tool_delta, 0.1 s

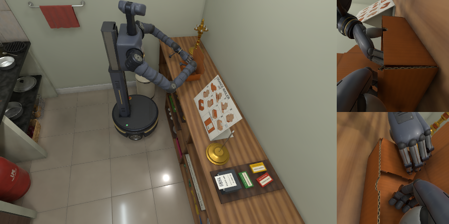R 285 1168 1340, 0 100 0, 21 0 98, 44, tips 15 18 124, 21 77 126, 4 77 125, -13 77 122, -27 80 109. L 298 1140 1483, 75 65 8, -27 20 94, 34, tips 15 -27 125, 21 -79 126, 4 -73 125, -12 -66 122, -28 -68 109. Base. Camera 1186, 6 80 60, 100 -7 0

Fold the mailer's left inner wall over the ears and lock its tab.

R500497513500501500506t502494501i500501501m500499500r500500500l500500500 L502502505497498504495t500495500i500502500m500500500r500502500l500505500 B500500500
